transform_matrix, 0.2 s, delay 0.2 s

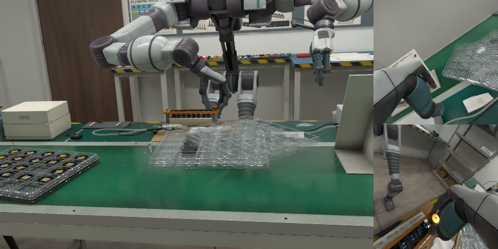R 500 79 87, 2 0 -100, -61 79 -1, 30, tips 22 33 153, 34 83 155, 9 82 155. L 580 480 208, 1 0 -100, -98 -17 -1, 30, tips 22 -23 153, 22 -93 155, 9 -54 92. Base. Camera 1962 519 441, -90 -35 -27, -34 94 -6
right matrix: -0.792 -0.611 0.017 0.500 -0.611 0.792 0.004 0.079 -0.016 -0.007 -1.000 0.087; gripper: 0.030; thumb: 0.022 0.033 0.153; index: 0.034 0.083 0.155; middle: 0.009 0.082 0.155
left matrix: 0.174 -0.985 0.009 0.580 -0.985 -0.174 0.003 0.480 -0.001 -0.009 -1.000 0.208; gripper: 0.030; thumb: 0.022 -0.023 0.153; index: 0.022 -0.093 0.155; middle: 0.009 -0.054 0.092
base: 0.000 0.000 0.000

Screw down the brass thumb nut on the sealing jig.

right matrix: -0.549 -0.836 0.005 0.500 -0.836 0.549 0.004 0.080 -0.006 -0.002 -1.000 0.088; gripper: 0.019; thumb: 0.022 0.039 0.153; index: 0.034 0.075 0.155; middle: 0.009 0.080 0.155
left matrix: 0.174 -0.985 0.010 0.580 -0.985 -0.174 0.001 0.480 0.001 -0.010 -1.000 0.208; index: 0.022 -0.092 0.155; middle: 0.008 -0.054 0.092
